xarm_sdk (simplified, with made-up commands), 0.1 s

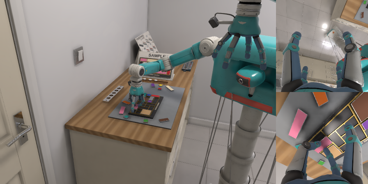R 337 -524 58, -1 1 -100, -49 87 1, 13, tips 0 -12 123, 76 0 122, 0 14 122, -76 0 122. L 481 58 501, 0 0 -100, 0 -100 0, 126, tips 0 73 123, 73 0 123, 0 -73 123, -73 0 123. Base. Camera 1136 318 695, -62 -65 -43, -73 69 2
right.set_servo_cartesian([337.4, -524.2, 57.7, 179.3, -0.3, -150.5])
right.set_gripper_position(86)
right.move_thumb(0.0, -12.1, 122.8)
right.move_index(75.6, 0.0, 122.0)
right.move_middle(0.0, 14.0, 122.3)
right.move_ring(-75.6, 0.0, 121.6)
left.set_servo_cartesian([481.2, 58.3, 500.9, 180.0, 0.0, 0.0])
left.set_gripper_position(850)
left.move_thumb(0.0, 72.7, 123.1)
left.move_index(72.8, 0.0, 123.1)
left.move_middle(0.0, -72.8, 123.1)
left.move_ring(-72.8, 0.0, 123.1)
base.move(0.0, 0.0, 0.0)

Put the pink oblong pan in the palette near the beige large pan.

right.set_servo_cartesian([349.3, -523.2, 50.4, 179.5, -0.1, -150.4])
right.set_gripper_position(3)
right.move_thumb(0.0, -4.9, 119.2)
right.move_index(75.5, 0.0, 122.1)
right.move_middle(0.0, 3.5, 117.1)
right.move_ring(-75.7, 0.0, 121.6)
left.set_servo_cartesian([480.5, 58.1, 501.0, 180.0, 0.0, 0.0])
